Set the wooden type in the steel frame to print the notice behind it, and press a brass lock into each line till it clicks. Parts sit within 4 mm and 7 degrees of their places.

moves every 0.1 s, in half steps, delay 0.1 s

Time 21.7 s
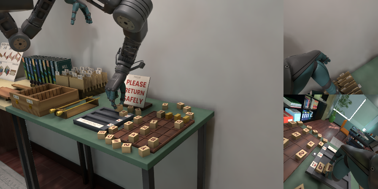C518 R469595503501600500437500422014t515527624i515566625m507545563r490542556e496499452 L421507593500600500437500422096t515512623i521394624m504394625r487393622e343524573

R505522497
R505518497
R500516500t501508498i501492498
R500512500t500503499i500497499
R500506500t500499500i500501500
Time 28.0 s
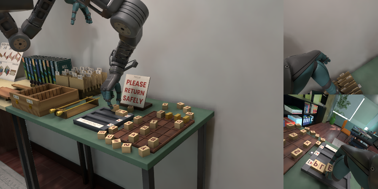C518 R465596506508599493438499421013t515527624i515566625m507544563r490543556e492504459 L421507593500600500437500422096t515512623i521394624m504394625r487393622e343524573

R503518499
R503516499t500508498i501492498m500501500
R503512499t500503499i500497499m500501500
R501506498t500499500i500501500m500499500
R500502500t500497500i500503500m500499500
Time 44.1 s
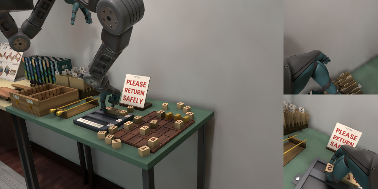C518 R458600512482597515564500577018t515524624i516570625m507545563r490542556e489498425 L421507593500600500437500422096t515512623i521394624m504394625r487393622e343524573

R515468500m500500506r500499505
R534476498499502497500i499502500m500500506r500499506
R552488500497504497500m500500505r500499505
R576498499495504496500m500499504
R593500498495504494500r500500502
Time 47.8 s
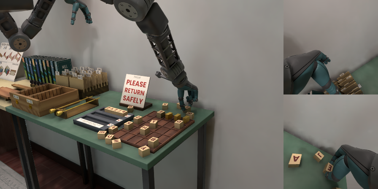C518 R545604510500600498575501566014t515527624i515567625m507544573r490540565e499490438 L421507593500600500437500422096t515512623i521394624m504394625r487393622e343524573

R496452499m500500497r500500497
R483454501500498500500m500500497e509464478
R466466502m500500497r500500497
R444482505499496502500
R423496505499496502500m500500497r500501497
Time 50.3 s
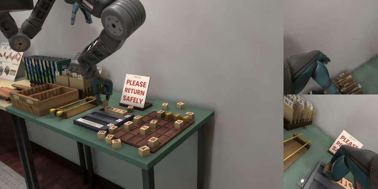C518 R452593516499600498562502579013t515527624i515566625m507545563r490542556e490503435 L421507593500600500437500422096t515512623i521394624m504394625r487393622e343524573

R502512501
R504524501
R504528501501502503500
R504524499
R503518497500500500500
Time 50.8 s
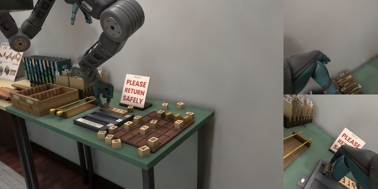C518 R452598516498600498563502578013t515527624i515566625m507545563r490542556e489504436 L421507593500600500437500422096t515512623i521394624m504394625r487393622e343524573

R501514498t501508498i502492498r500501499
R502512501t500503499i500497499r500501500
R502508501t500499500i500501500r500499500
Rt500497500i500504500r500499501
Rt500497500i500504500
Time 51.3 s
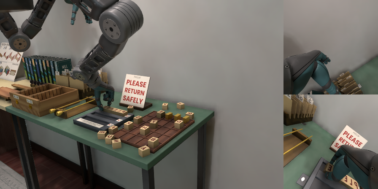C518 R453601516499600498562502578016t515525624i515567625m507545563r490542556e488506436 L421507593500600500437500422096t515512623i521394624m504394625r487393622e343524573

hold
Rt500498500m500500501r500500501
R498498499m500499505r500499504
R498490499m499500506r500498506
R501482498t500498500i500503500m499500506r500498506
R508474500501496498500m500500506r500499505
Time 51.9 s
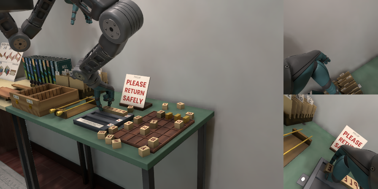C518 R453600516498600498562502578020t514522624i515571625m507544568r490541561e488505436 L421507593500600500437500422096t515512623i521394624m504394625r487393622e343524573

R518472504499492497500m500500502r500500503
R536480507497484497500m500500502
R554490509495474494500t501499500m500500502
R576498511497462491500m500500502e532452498
R588502513495454490500m500500501
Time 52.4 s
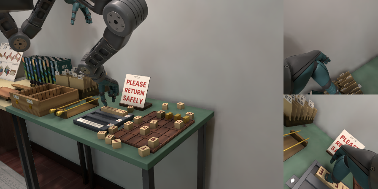C518 R460595517501600497553502585024t515520624i515574625m506544573r490540565e492499434 L421507593500600500437500422096t515512623i521394624m504394625r487393622e343524573

R586508514497456491500
R570514512499464491500
R548516507498476493500
R530510505499486496500
R514504502501492498500
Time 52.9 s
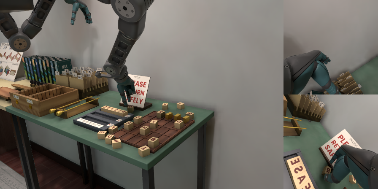C518 R479597520511599496521502598024t515520624i515574625m506544574r490540565e498490434 L421507593500600500437500422096t515512623i521394624m504394625r487393622e343524573

hold
hold
hold
R497510501498500499500
R498522499
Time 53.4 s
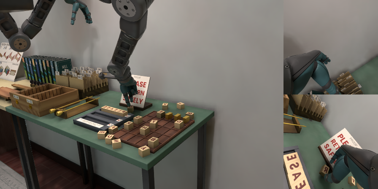C518 R481598521512599497518501598024t515520624i515574625m506544574r490540565e498490435 L421507593500600500437500422096t515512623i521394624m504394625r487393622e343524573

R498526499
R500522500t500505500i500496500
R500516500
R500510500
Rt500504500i500497500
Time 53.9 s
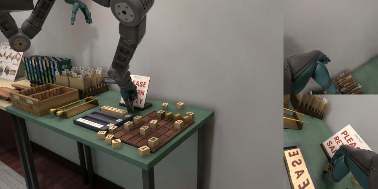C518 R481604520512599496518502598018t515524624i515571625m506544574r490540565e497493436 L421507593500600500437500422096t515512623i521394624m504394625r487393622e343524573

Rt500504500i500497500
Ri500497500
Rt500501500i500499500
Rt500503499i501497499
R500492500t500507498i501493498m500500498r500500498
R500480500t500511497i501490498m500500497r500500497
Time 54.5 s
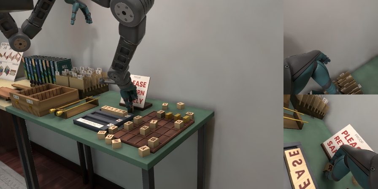C518 R481604520512599496518502598015t515527624i515569625m506544574r490540565e496494436 L421507593500600500437500422096t515512623i521394624m504394625r487393622e343524573

R500464500500502500500m500500497
R497452495t501510498m500500497r500500497
R493454483500508500500i501490498m500500497r500500497
R486466466500516500500m500500497e502476473
R475484446500524500500m500500497r500501497
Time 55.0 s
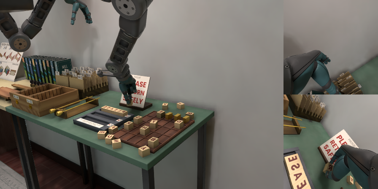C518 R480595519512599496520502598013t515529624i515568625m506544569r490540561e498489432 L421507593500600500437500422096t515512623i521394624m504394625r487393622e343524573

R468494429500530500500
R461500412500538500500m500500497r500501497
R457500409500540500500
R463502419500536500500m500500497r500501498
R470504434500530500500
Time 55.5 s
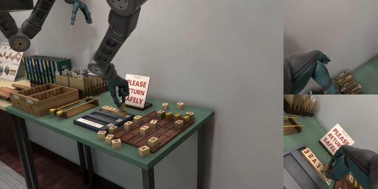C518 R471592500510599492548502588013t515528624i515568625m507544565r490541557e495486422 L421507593500600500437500422096t515512623i521394624m504394625r487393622e343524573

R478506455500520500500
R486506472500512500500
R493504487500506500500
hold
hold
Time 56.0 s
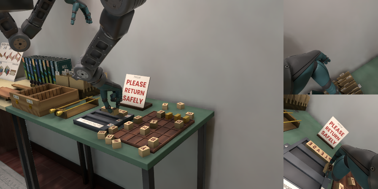C518 R466593489509599491562501578013t515528624i515568625m507544563r490542556e492487419 L421507593500600500437500422096t515512623i521394624m504394625r487393622e343524573

hold
R500514500e503508511
R498524499
R500526500501502498500
R503522497
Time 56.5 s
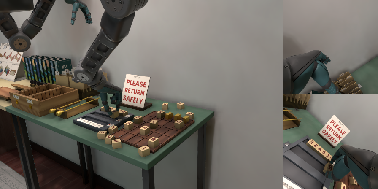C518 R466596489509599491562501578013t515528624i515568625m507544563r490542556e493489420 L421507593500600500437500422096t515512623i521394624m504394625r487393622e343524573

R503518497
R503516499t501507498i501493498m500501500r500501500
R500512500t500502500i500497500
R500506500t500499500i500501500m500499500r500499500
R502502501t500497500i500503500m500499500r500499500
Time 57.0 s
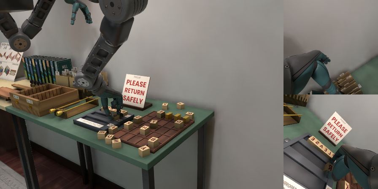C518 R467600488510599491563501578014t515527624i515568625m507545563r490543556e492492421 L421507593500600500437500422096t515512623i521394624m504394625r487393622e343524573

Rt500497500i500504500
hold
Rt500497500i500501500m500500504r500499503
R500498500m500500506r500499505
R500492500t500498500m500501507r500500507
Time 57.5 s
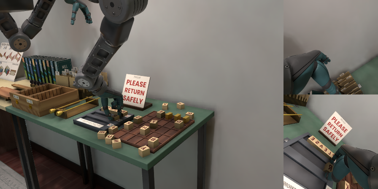C518 R467600488510599491563501578019t515524624i515572625m507544565r490541558e492492421 L421507593500600500437500422096t515512623i521394624m504394625r487393622e343524573

R500484500t500497500i500502500m500500506r500499506
R506474500t500497500m500500505r500499505
R514470502m500500502
R532480504501500503500m500500502
R548490507503502505500
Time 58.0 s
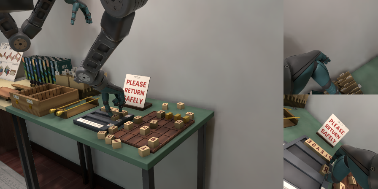C518 R469595488510599491563501578024t515520624i515574625m507544573r490540566e493488420 L421507593500600500437500422096t515512623i521394624m504394625r487393622e343524573

R572498510503504505500
R590498514503504505500
R602500515505502506500
R608498517506504506500
R606498517506504506500
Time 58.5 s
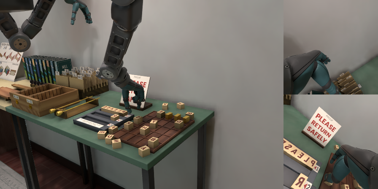C518 R490595492504600494565502576024t515520624i515574625m507544574r490540566e495481418 L421507593500600500437500422096t515512623i521394624m504394625r487393622e343524573

R601498517505504506500
R586502513505502504500
R568504509503502503500
R546506508
R527506507502502501500
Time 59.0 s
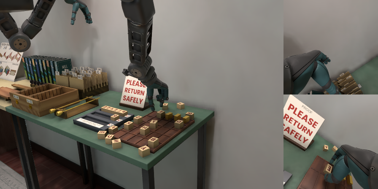C518 R512595495500600498567502574024t515520624i515574625m507544574r490540566e497478419 L421507593500600500437500422096t515512623i521394624m504394625r487393622e343524573

R511504504
R503502499
hold
hold
hold
R498510499e502502507
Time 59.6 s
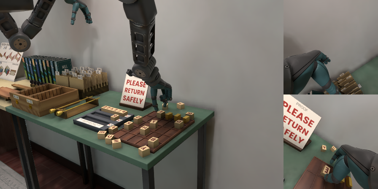C518 R515596496500600499567501574024t515520624i515574625m507544574r490540566e497479420 L421507593500600500437500422096t515512623i521394624m504394625r487393622e343524573

R498518499e503508511
R500522500
R500522500t500505500i500495500
R500516500
R500510500t500505500i500495500
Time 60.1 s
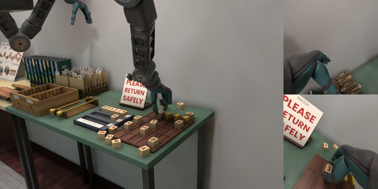C518 R515601496500600499567501574020t515522624i515572625m507544574r490540566e497481422 L421507593500600500437500422096t515512623i521394624m504394625r487393622e343524573

Rt500504500i500495500
R500502500t500504500i500495500
Rt500501500i500498500
Rt500503499i500496499
Rt501508498i501492498m500500497r500501498
R500492500t501511497i502489497r500500497
R500482500m500500497r500500497
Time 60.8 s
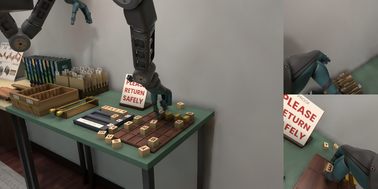C518 R515602496500600499567501574014t515526624i515567625m507544573r490540565e497482423 L421507593500600500437500422096t515512623i521394624m504394625r487393622e343524573

R500468500t501511497i502489497m500500497r500500497
R494460500i501489497m500500497r500500497
R482462498500498500500m500500497r500500497
R468474496t501511498m500500497r500500497
R449486496
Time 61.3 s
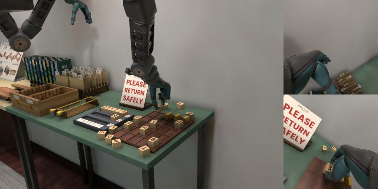C518 R513594496500600499567501574013t515527624i515566625m507544568r490540560e497477419 L421507593500600500437500422096t515512623i521394624m504394625r487393622e343524573

R430496495500498500500m500500497r500501498
R412502493499496502500
R402502492499496502500m500500497r500501498
R395500494500496500500
R395500494500496500500
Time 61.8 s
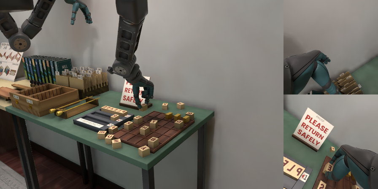C518 R494592494499600498565502576013t515527624i515566625m507544564r490541557e496477417 L421507593500600500437500422096t515512623i521394624m504394625r487393622e343524573

R397502493500496500500m500501499r500502499e495524509
R406502493500496500500
R420502496
R435504494499498502500
R457504497
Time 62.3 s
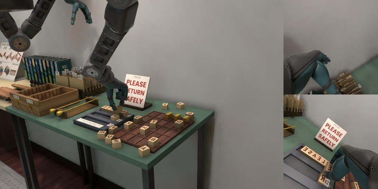C518 R469592493500600499563501578014t515527624i515566625m507545562r490544555e494484418 L421507593500600500437500422096t515512623i521394624m504394625r487393622e342524573

R475506500500498500500
R490506499
hold
R500500500
hold
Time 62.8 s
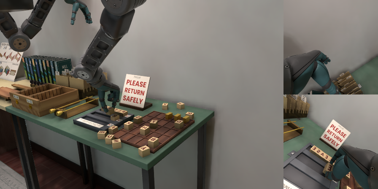C518 R462593492500600498562502579014t515527624i515566625m507545562r490544555e493487419 L421507593500600500437500422096t515512623i521394624m504394625r487393622e342524573

R500502500
R502510501
R502520501498500499500
R500524500
R503522499
R503518499
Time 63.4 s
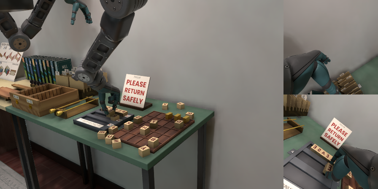C518 R462596492500600498562502578014t515527624i515566625m507545562r490544555e492489420 L421507593500600500437500422096t515512623i521394624m504394625r487393622e342524573

R503516499t500508498i501492498
R500512500t500503499i500497499
Rt500499500i500501500
R500502500t500497500i500503500
Rt500496500i500504500
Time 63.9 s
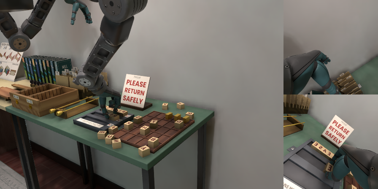C518 R463600492500600498562502579015t515526624i515567625m507545562r490544555e491491421 L421507593500600500437500422096t515512623i521394624m504394625r487393622e342524573

hold
R500500500m500499504r500498503
Rm500498507r500499505
R500492500m500498507r500499505
R503482499t500498500i500503500m499500506r500499506
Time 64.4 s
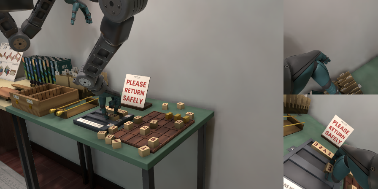C518 R463600492500600498562502579020t515522624i515571625m507544566r490542558e491491421 L421507593500600500437500422096t515512623i521394624m504394625r487393622e342524573

R507474498m499501505r500499505
R513472493500498500500t500498500i500502500r500499504
R527478488500494500500
R545490478500492500500m500500501r500499501
R566498470500488500500
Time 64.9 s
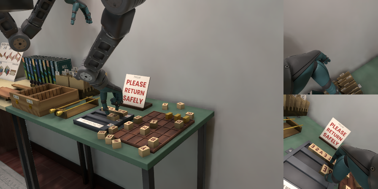C518 R465594491500600498560502580024t515520624i515574625m506544573r490541565e493485418 L421507593500600500437500422096t515512623i521394624m504394625r487393622e342524573

R581500463502484501500
R591498457502482501500
R596500455500482500500
R595500457500482500500
R593500458502482501500
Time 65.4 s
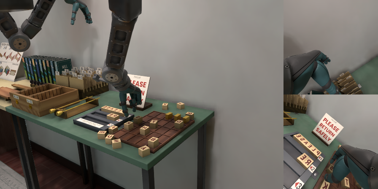C518 R484594482500600499550501587024t515520624i515574625m506543574r490540566e494472412 L421507593500600500437500422096t515512623i521394624m504394625r487393622e342524573

R579502462500484500500
R562504469500488500500
R540506481500492500500
R525508487
R512506495500498500500
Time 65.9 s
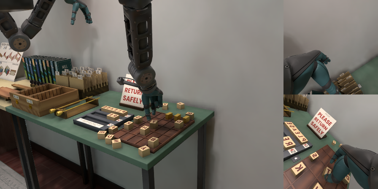C518 R505595473500600499537501593024t515520624i515574625m506543574r490540566e494467410 L421507593500600500437500422096t515512623i521394624m504394625r487393622e342524573

hold
hold
hold
R497508501
R497518501
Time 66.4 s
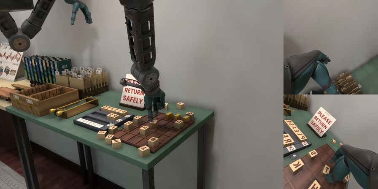C518 R507596472500600500536501593024t515520624i515574625m506543574r490540566e494467410 L421507593500600500437500422096t515512623i521394624m504394625r487393622e342524573

R498522499
R500522500t500505500i500496500
R500516500
R500510500i500496500
Rt500504500i500495500
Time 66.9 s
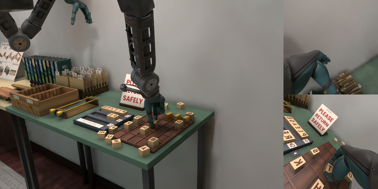C518 R507601472500600500536501593018t515524624i515571625m506543574r490540566e494472411 L421507593500600500437500422096t515512623i521394624m504394625r487393622e343524573

R502502501
Rt500503500i500495500
R500500500t501500500i500499500
R500498500t501504499i501495499
R500492500t501509498i501491498m500500497r500500497
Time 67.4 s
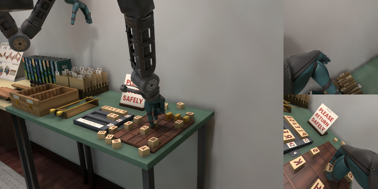C518 R507601472500600500536500593015t515526624i515568626m506543574r490540566e494472411 L421507593500600500437500422096t515512623i521394624m504394625r487393622e342524573

R500482500t500511497i501489497
R498468499m500500497r500500497
R495460503t500511497i501489497m500500497r500500497
R482462509500502500500m500500497
R467474517500506500500m500500497r500500497
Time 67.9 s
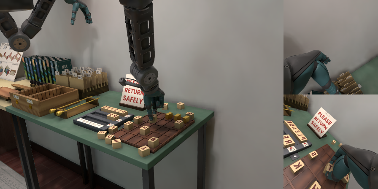C518 R506595472500600499536501593013t515527624i515567625m506543570r490540562e494467410 L421507593500600500437500422096t515512623i521394624m504394625r487393622e342524573

R450488526502510501500
R435496534502512501500m500500497r500501497
R418500539500514500500
R408502545500514500500m500500497r500501498
R404502545500516500500e505544523
